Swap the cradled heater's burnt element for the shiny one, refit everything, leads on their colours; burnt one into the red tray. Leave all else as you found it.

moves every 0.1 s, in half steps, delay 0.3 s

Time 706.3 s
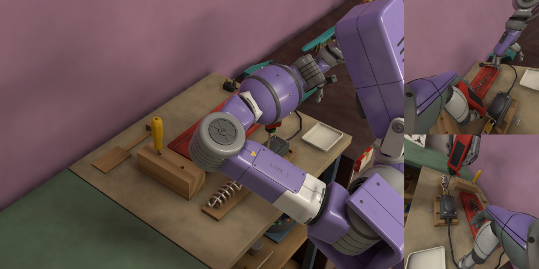C540 R580736574500600500402499482078t515500624i523594626m506594625r490540566e675698564 L551712526497600503541504409035t514477624i523428625m505426625r487436621e511670447

L502522499
L500518500t511445469i497538483m500524489r502496502
L500514500t509445467i497535486m500520493r500501500
L500512500r500499500
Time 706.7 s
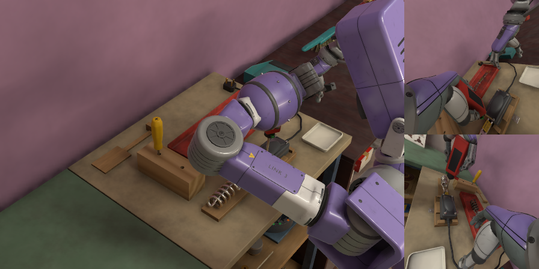C540 R580736574499600500402499482078t515500624i523594626m506594625r490540566e675698564 L551716526496600504541505409035t514477624i523428625m505426625r487436621e510673447

Lr500495501
L499510498
Lr501497501
L497510499m500521493r501500500
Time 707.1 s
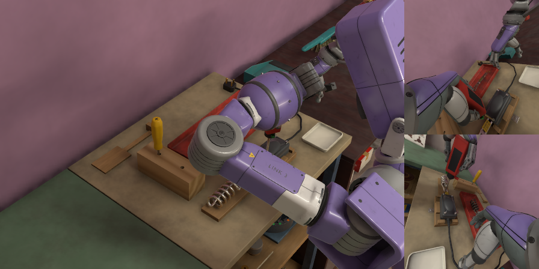C540 R580736574499600500402499482078t515500624i523594626m506594625r490540566e675698564 L552716526496600503541504409035t514477624i522428625m504426625r486437620e510673448

hold
hold
Lr501498501
L499512498
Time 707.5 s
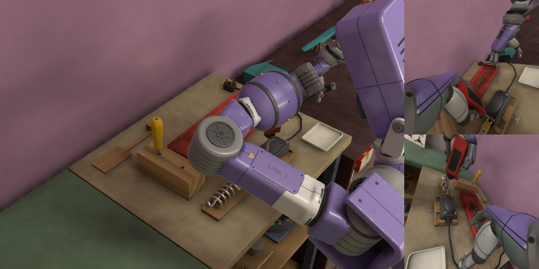C540 R580736574499600500402499482078t515500624i523594626m506594625r490540566e675698564 L552717526497600503541504409035t513477624i522428625m504426625r486437620e510673447

hold
hold
Lr501497501
hold
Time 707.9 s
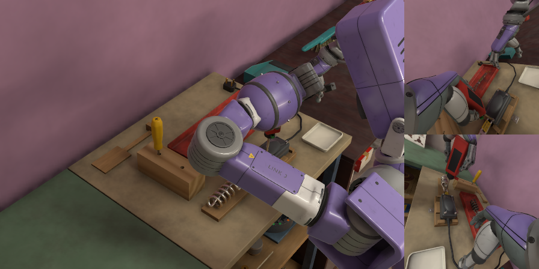C540 R580736574499600500402499482078t515500624i523594626m506594625r490540566e675698564 L552717526497600504541505409035t513477624i522428625m504426625r486437620e510673447

hold
hold
hold
hold
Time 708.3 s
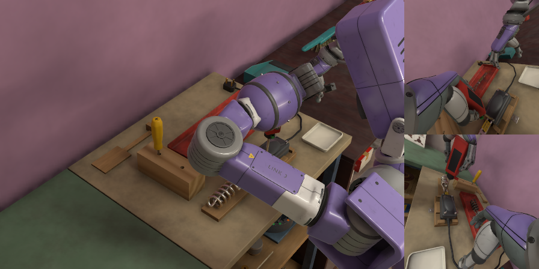C540 R580736574499600500402499482078t515500624i523594626m506594625r490540566e675698564 L552717526497600503541505409035t513477624i522428625m504426625r486437620e510673447

hold
hold
L498512501
hold
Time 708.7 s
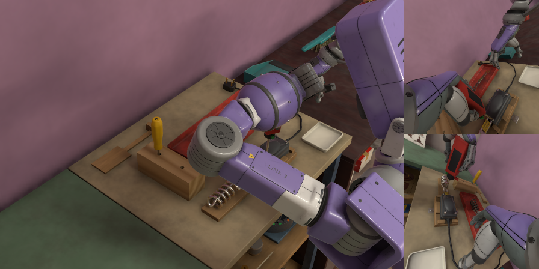C540 R580736574499600500402499482078t515500624i523594626m506594625r490540566e675698564 L552717526497600503541505409035t513477624i522428625m504426625r486437620e510673447

L499510498
hold
hold
hold
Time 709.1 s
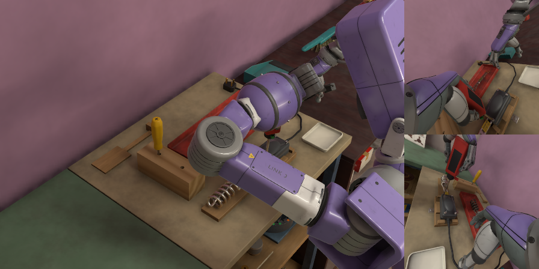C540 R580736574499600500402499482078t515500624i523594626m506594625r490540566e675698564 L552717526497600503541504409035t513477624i522428625m504426625r486437620e510673448

L499512498
hold
hold
hold
